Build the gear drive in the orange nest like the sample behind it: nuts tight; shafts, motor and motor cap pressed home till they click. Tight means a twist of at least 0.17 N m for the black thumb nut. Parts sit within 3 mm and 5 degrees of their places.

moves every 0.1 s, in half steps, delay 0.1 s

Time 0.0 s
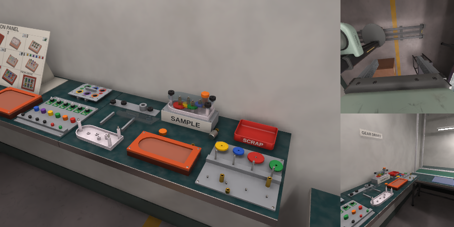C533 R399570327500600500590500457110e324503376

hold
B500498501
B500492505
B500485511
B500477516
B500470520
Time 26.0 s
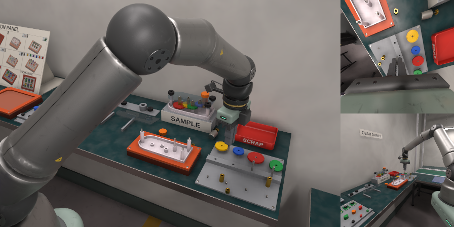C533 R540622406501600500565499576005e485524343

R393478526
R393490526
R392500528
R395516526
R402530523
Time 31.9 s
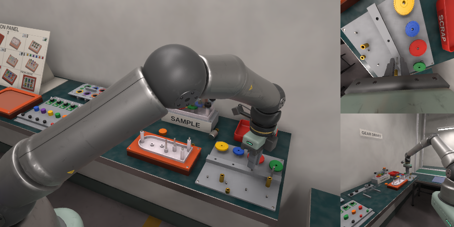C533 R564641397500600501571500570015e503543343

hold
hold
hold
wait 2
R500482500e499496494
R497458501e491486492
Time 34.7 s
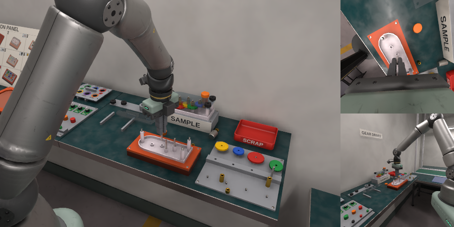C533 R494629423500600500572500570005e471517354

R500522500502500501500
R500528500
R500522500
R500514500
R500510500
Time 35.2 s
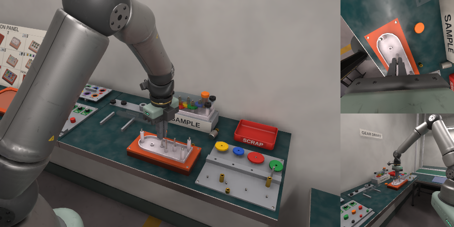C533 R494634423500600501571499570005e473519356

R500512500
R498512499
R498514499
hold
hold
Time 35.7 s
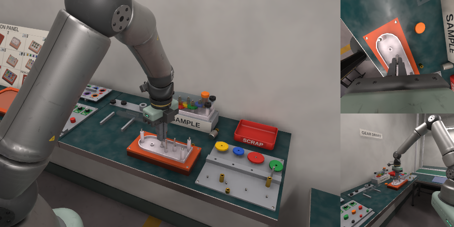C533 R494636423500600501572499570005e474519356

R500506500
R500502500499500502510
R500500500
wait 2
R500496500
R500478500
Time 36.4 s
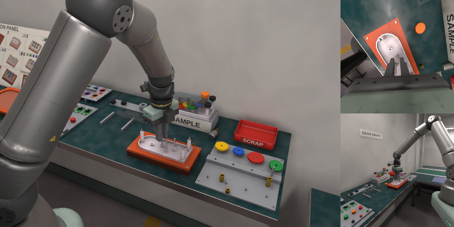C533 R494636423499600501571500570015e474519356

R507458497
R543454483
R582464469500502500500
R607480459500504500500e534512465
R615494455500504500500
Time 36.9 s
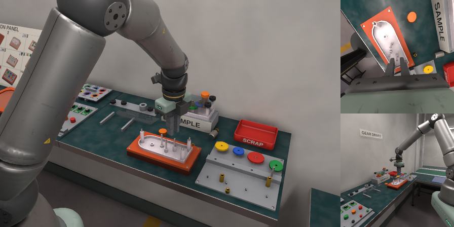C533 R510626417500600501573500569015e475518349

R621500454500504500500
R621500454
R620500456501504498500
R621502454
R621502454500504500500e553548483
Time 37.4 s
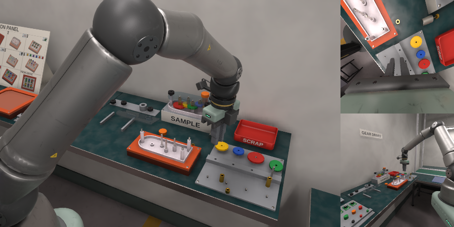C533 R543626404500600501575499566015e489527343

R621502454498504499500e556556485
R620506456
R611514457501502498500
R586532466501504498500
R553540478
